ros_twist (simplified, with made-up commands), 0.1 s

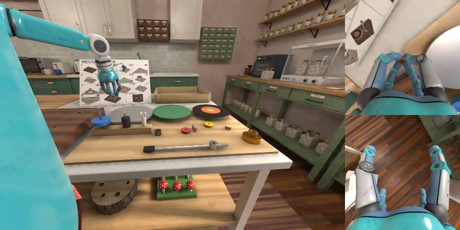R 437 -390 215, 47 -12 -87, -47 -87 -14, 126, tips 0 -73 123, 72 0 123, 0 72 123, -72 0 123. L 320 687 98, 18 23 -96, 81 -58 1, 9, tips 0 11 123, 12 0 123, 0 -11 123, -10 0 123. Base. Head 47 23. Camera 140 67 229, 63 67 -39, 73 -69 0

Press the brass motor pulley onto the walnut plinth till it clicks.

right_twist: {linear: {x: 0.000, y: 0.000, z: 0.000}, angular: {x: 0.00, y: 0.00, z: 0.00}}
right_gripper: {position: 0.126}
right_thumb: {thumb_x: 0.000, thumb_y: 0.000, thumb_z: 0.000}
right_index: {index_x: 0.000, index_y: 0.000, index_z: 0.000}
right_middle: {middle_x: 0.000, middle_y: 0.000, middle_z: 0.000}
right_ring: {ring_x: 0.000, ring_y: 0.000, ring_z: 0.000}
left_twist: {linear: {x: -0.004, y: 0.037, z: 0.177}, angular: {x: 0.53, y: -0.30, z: -0.02}}
left_gripper: {position: 0.000}
left_thumb: {thumb_x: 0.000, thumb_y: 0.000, thumb_z: 0.000}
left_index: {index_x: 0.000, index_y: 0.000, index_z: 0.000}
left_middle: {middle_x: 0.000, middle_y: 0.000, middle_z: 0.000}
left_ring: {ring_x: 0.000, ring_y: 0.000, ring_z: 0.000}
cmd_vel: {linear: {x: 0.000, y: 0.000}, angular: {z: 0.00}}
head: {pan: 0.00, tilt: 0.00}
